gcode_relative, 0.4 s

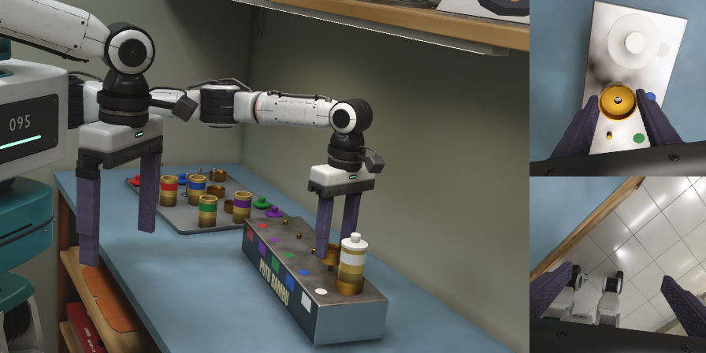R 424 -121 260, 0 0 -100, 0 -100 0, 128. L 611 325 132, 0 0 -100, -49 -87 0, 53. Base. Camera 911 -870 637, -34 89 -29, 92 38 9

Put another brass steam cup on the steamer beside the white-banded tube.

T2 G91 G1 X0.5 Y0.2 Z-16.3 A0.0 B0.0 C0.0 S42.7
